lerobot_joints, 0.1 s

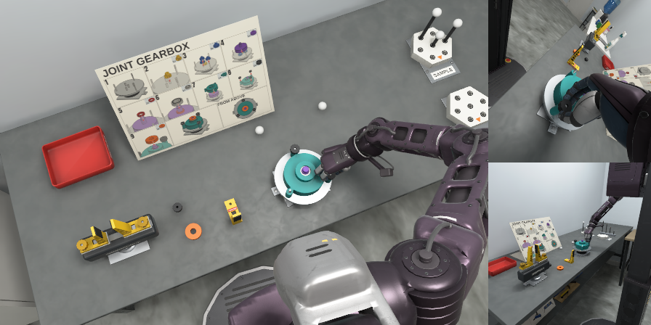R joints 53 54 -108 74 -41 35 70, 369 -246 101, 0 -1 -100, 2 100 -1, 19, tips 13 23 104, 20 55 105, 5 55 105, -8 34 49, -18 33 44. Torso joints 926. Base. Camera 101 61 1207, 31 -9 -95, -28 -96 0
{"j1.pos": 53.4, "j2.pos": 53.8, "j3.pos": -108.2, "j4.pos": 74.1, "j5.pos": -41.4, "j6.pos": 34.8, "j7.pos": 70.4, "grip.pos": 24, "thumb_x.pos": 13.0, "thumb_y.pos": 23.2, "thumb_z.pos": 104.1, "index_x.pos": 19.9, "index_y.pos": 55.2, "index_z.pos": 105.1, "middle_x.pos": 5.1, "middle_y.pos": 54.6, "middle_z.pos": 104.6, "ring_x.pos": -8.0, "ring_y.pos": 33.8, "ring_z.pos": 48.8, "little_x.pos": -17.7, "little_y.pos": 33.3, "little_z.pos": 44.1, "t1.pos": 926.0, "forward.pos": 0.0, "left.pos": 0.0, "turn_left.pos": 0.0}

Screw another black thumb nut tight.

{"j1.pos": 50.7, "j2.pos": 59.4, "j3.pos": -109.6, "j4.pos": 85.7, "j5.pos": -34.9, "j6.pos": 9.1, "j7.pos": 86.3, "grip.pos": 6, "thumb_x.pos": 14.7, "thumb_y.pos": 38.7, "thumb_z.pos": 99.3, "index_x.pos": 18.5, "index_y.pos": 47.0, "index_z.pos": 102.9, "middle_x.pos": 4.9, "middle_y.pos": 48.2, "middle_z.pos": 101.8, "ring_x.pos": -8.0, "ring_y.pos": 34.8, "ring_z.pos": 47.7, "little_x.pos": -17.6, "little_y.pos": 34.3, "little_z.pos": 43.4, "t1.pos": 926.2, "forward.pos": 0.1, "left.pos": 0.0, "turn_left.pos": 0.0}
